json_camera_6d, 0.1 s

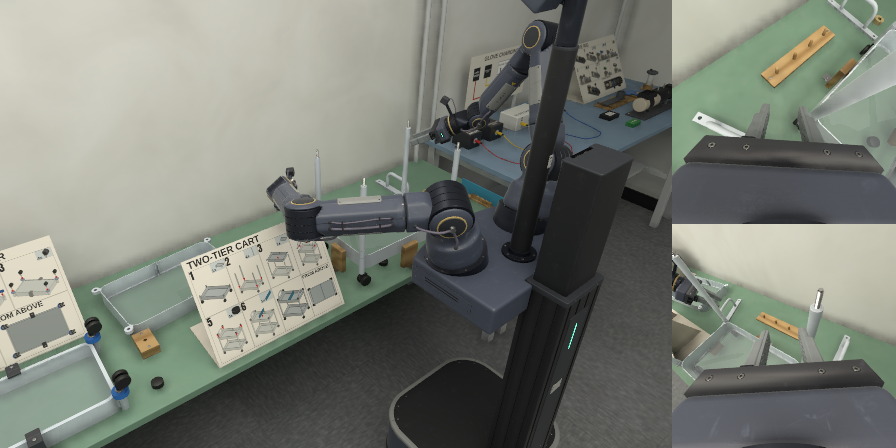R 272 -290 1807, -83 26 49, 31 -52 80, 40. L -116 -44 1756, 20 24 95, 97 6 -22, 40. Base. Camera 1791, -1 -84 -55
{"right": {"position": [0.272, -0.290, 1.807], "rotation": [-0.467, -0.810, -0.353, 0.305, -0.523, 0.796], "gripper": 0.040}, "left": {"position": [-0.116, -0.044, 1.756], "rotation": [0.107, -0.970, 0.219, 0.975, 0.058, -0.217], "gripper": 0.040}, "base": [0.000, 0.000, 0.000]}

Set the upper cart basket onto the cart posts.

{"right": {"position": [0.259, -0.304, 1.787], "rotation": [-0.435, -0.816, -0.382, 0.280, -0.525, 0.803], "gripper": 0.040}, "left": {"position": [-0.122, -0.041, 1.765], "rotation": [0.045, -0.967, 0.249, 0.989, 0.009, -0.145], "gripper": 0.041}, "base": [0.000, 0.000, 0.000]}
